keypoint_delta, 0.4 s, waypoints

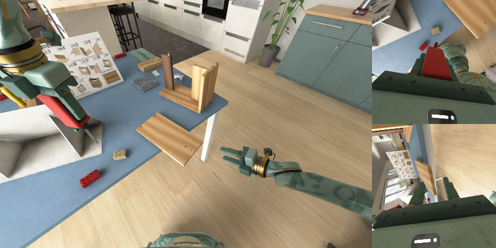R 156 508 267, -72 42 55, 36 91 -22, 45. L -283 242 241, -2 100 1, 97 2 -23, 42. Base. Head 0 50. Camera 549, 0 77 64, 100 0 0

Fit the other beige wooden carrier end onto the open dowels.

R458578507504399500460411527 L500499500490500502510501498 B500500500
